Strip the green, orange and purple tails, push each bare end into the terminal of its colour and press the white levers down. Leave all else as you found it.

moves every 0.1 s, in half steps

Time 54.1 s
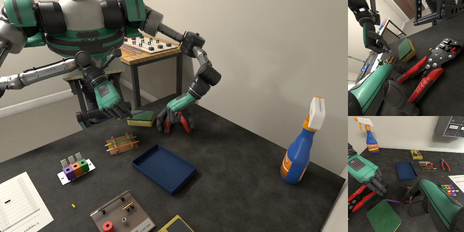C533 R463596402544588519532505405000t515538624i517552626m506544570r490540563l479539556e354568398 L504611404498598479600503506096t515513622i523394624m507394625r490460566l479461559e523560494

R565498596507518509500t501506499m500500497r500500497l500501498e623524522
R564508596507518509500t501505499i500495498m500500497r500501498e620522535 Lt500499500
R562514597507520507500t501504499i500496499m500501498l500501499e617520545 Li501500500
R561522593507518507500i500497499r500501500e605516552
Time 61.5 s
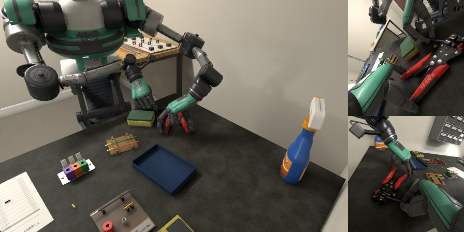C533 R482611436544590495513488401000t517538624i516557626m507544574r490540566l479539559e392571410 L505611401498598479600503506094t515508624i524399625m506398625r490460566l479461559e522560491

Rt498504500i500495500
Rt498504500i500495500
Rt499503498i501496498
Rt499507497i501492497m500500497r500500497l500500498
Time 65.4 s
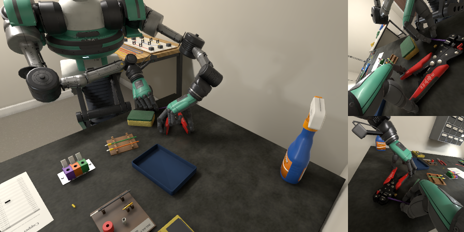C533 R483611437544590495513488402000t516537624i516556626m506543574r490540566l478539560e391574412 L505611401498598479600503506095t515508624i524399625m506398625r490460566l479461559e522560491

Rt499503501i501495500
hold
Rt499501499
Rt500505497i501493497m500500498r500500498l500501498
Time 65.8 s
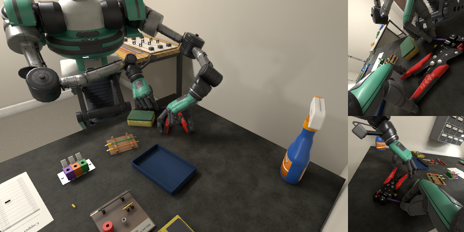C533 R483610437544590495513488402000t516538625i517553626m506543574r490540566l478539560e391574412 L505611401498598479600503506095t515508624i524399625m506398625r490460566l479461559e522560491

Rt500507496i501491496m500500497r500500497l501500497
Rm500500497r500500497l501501497
Rt500506499i501495499m500500497r500500497l501501497
Rt500504500i500497500m500500497r500500497
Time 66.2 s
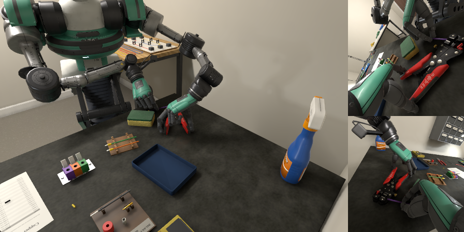C533 R483611437544590495513488402000t515538623i517552626m507544571r490540562l479540556e391574412 L505611401498598479600503506095t515508624i524399625m506398625r490460566l479461559e522560491

Ri501496499m500500497l500500498
Ri501494498r500501498
Rt501505498 Lt500499500
Rt501506498m500501498l500501499
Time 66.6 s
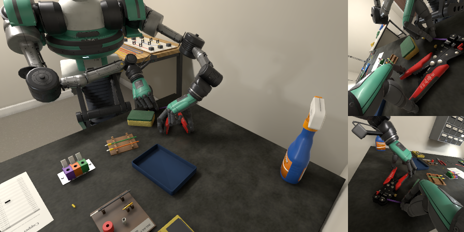C533 R483610437544590495513488402000t515538624i517551625m507544568r490541560l479540554e391574412 L505611401498598479600503506095t515508624i524399625m506398625r490460566l479461559e522560491

Rt501505498
R500498500t500502500i500499500m500499500l501500500
R500496500t500499500i500501500m500499501l500499501
R502486502502498502500t500499500i500502501
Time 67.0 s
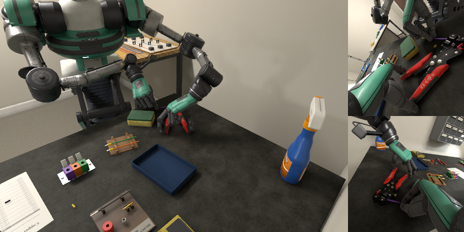C533 R483610437544590495513488402000t515537625i517551625m507544567r490541560l479541554e391574412 L505611401498598479600503506094t515507624i524399625m506398625r490460566l479461559e522560491

R504476502506498503500t500499500i500503501m500500501
R506462501510498503500t500498500i499505501r500500501
R508456503513496505500t500492500i498512501m500500503r500500502l500500502
R508456503513496505500t500487500i498518501m500500505l501499503
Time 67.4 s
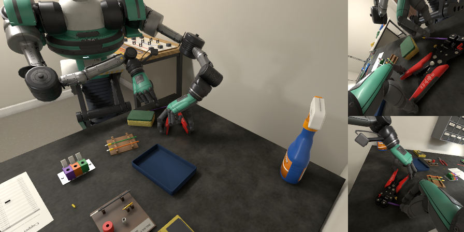C533 R484604437541591502515495401000t515533625i517553626m507543569r490541560l478540555e392573411 L505611401498598479600503506094t515507624i524399625m506398625r490460566l479461559e522560491

R506462501510498503500t500488500i499517500r500500502e510486495
R504478502t500494500m500500503r500500502l501499502 Lt500501500
Rt500499500l500500502
R500498500t500502500m500500501r499500502
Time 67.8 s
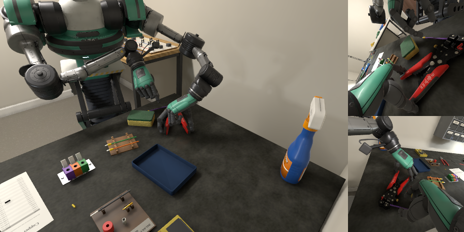C533 R485599438540591506516500401018t515523625i516570626m507543573r490541563l479539558e394571411 L505611401498598479600503506095t515508624i524399625m506398625r490460566l479461559e522560491

Ri500500499r499500502
Rl500500501 Lt500499500
hold
Rt500499500i499502501
Rt500491501i499511502r500499501
Rt500479501i499523501
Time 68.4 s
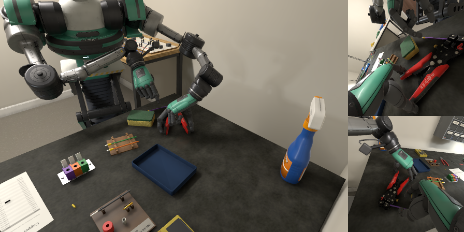C533 R485599438540591506516499401021t515522625i515573626m507543574r490541565l478539560e394571411 L505611401498598479600503506094t515508624i524399625m506398625r490460566l479461559e522560491

Rt500470499i500527499
Rt500473497i501524496
Ri501513497
hold
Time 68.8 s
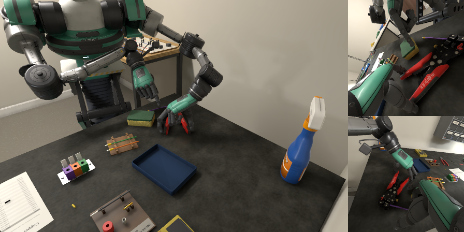C533 R485599438540591506516499401068t515490623i515604624m507543574r490540566l479539560e394571411 L505611401498598479600503506094t515508624i524399625m506398625r490460566l479461559e522560491

hold
Rt500499500
Rt500503501i500495501
Rt500513502i500489502
Rt500516500i499487501
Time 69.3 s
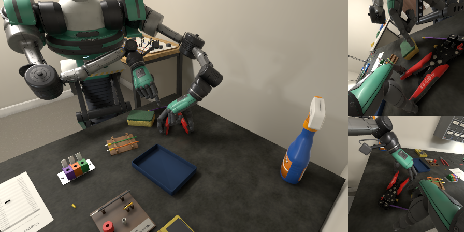C533 R485599438540591506516499401064t515493624i515599625m507543574r490540566l479539560e394571411 L505611401498598479600503506094t515508624i524399625m506398625r490460566l479461559e522560491

Rt500513496i500487494
Rt500510491i500489490
Rt501512484i501489483
Rt501510487i501490488
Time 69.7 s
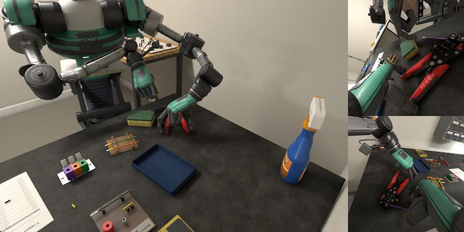C533 R485599438540591506516499401036t516511615i516581614m507543574r490540566l479539560e394571411 L505611401498598479600503506094t515508624i524399625m506398625r490460566l479461559e522560491

Rt501511491i501490493
Rt501510497i501490499
Rt501511499i501488500
Rt501509500i501495500
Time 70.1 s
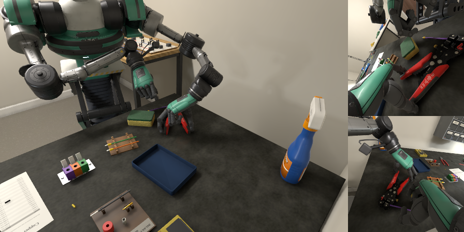C533 R485599438540591506516499401016t517524607i517568608m507543574r490540566l479539560e394571411 L505611401498598479600503506094t515508624i524399625m506398625r490460566l479461559e522560491

Ri501495500
Rt500504500i500497500
Rt499495499i500497499
Rt499495500i500499500
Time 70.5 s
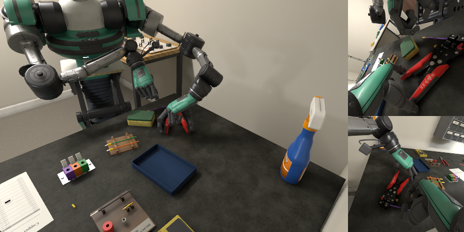C533 R485599438540591506516499401008t517530607i518563608m507543574r490540566l479539560e394571411 L505611401498598479600503506094t515508624i524399625m506398625r490460566l479461559e522560491

Rt500502500i500499500
Rt501504500
Rt501505500
Rt500501499i500497499
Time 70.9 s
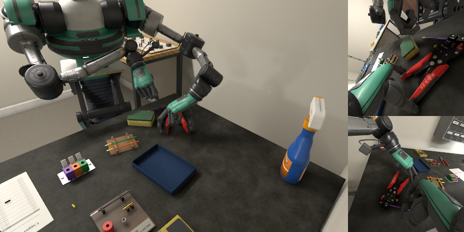C533 R485599438540591506516499401007t517530607i518562608m507543574r490540566l479539560e394571411 L505611401498598479600503506094t515508624i524399625m506398625r490460566l479461559e522560491

Rt500499500i500499500
Rt500499500i500501500
Rt500501500i500501500
hold
R500500500
R500514500
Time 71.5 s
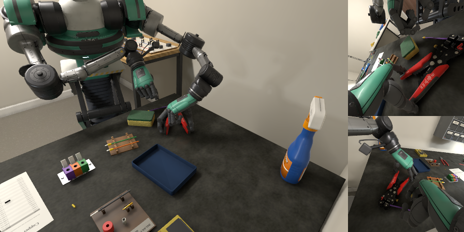C533 R485599438540591506516499401005t518532606i518562608m507543574r490540566l479539560e394571411 L505611401498598479600503506094t515508624i524399625m506398625r490460566l479461559e522560491

R498532502500498502500
R496546502
R496550502500498502500
R498544502
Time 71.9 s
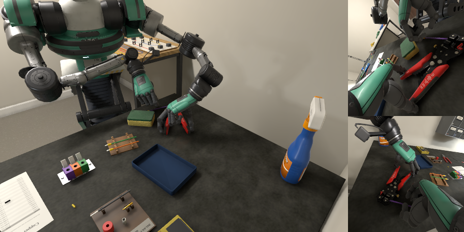C533 R484607438539592507517500401005t518532606i518562608m507543574r490540566l479539560e392573412 L505611401498598479600503506094t515508624i524399625m506398625r490460566l479461559e522560491

R498534502500498502500
R498526500e498502502
R500522500
R500518500
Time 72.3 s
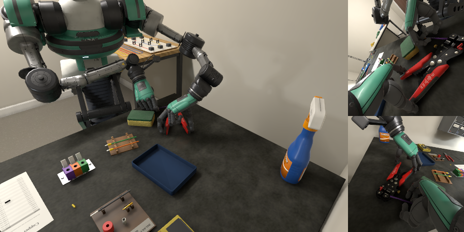C533 R484613438538592507518500402005t518532606i518562608m507543574r490540566l479539560e391575413 L505611401498598479600503506094t515507624i524399625m506398625r490460566l479461559e522560491

R500518500
R500512500
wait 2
R500504498
R500508496
